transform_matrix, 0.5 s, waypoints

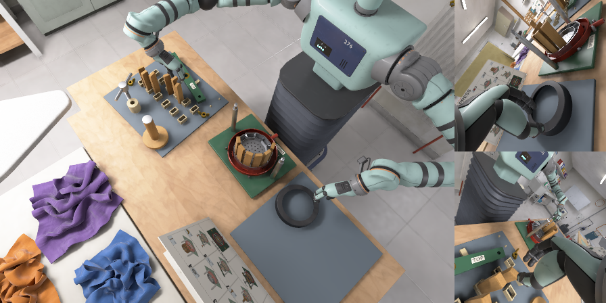R 519 -313 165, 0 1 -100, -31 95 1, 20, tips 13 23 105, 20 55 106, 6 56 105. L 401 324 92, 18 5 -98, -84 53 -12, 26, tips 12 -20 105, 20 -59 105, 5 -58 105. Base. Camera 800 266 952, -28 -28 -92, -77 64 4
right matrix: -0.952 -0.306 -0.004 0.519 -0.306 0.952 0.008 -0.313 0.001 0.009 -1.000 0.165; gripper: 0.020; thumb: 0.013 0.023 0.105; index: 0.020 0.055 0.106; middle: 0.006 0.056 0.105
left matrix: -0.514 -0.840 0.176 0.401 -0.846 0.530 0.055 0.324 -0.139 -0.120 -0.983 0.092; gripper: 0.026; thumb: 0.012 -0.020 0.105; index: 0.020 -0.059 0.105; middle: 0.005 -0.058 0.105
base: 0.000 0.000 0.000

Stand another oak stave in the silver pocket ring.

right matrix: -0.943 -0.331 -0.010 0.518 -0.331 0.943 -0.002 -0.307 0.010 0.001 -1.000 0.120; gripper: 0.021; thumb: 0.013 0.022 0.105
left matrix: -0.514 -0.840 0.175 0.401 -0.846 0.530 0.055 0.325 -0.139 -0.120 -0.983 0.092; gripper: 0.027; thumb: 0.013 -0.020 0.105
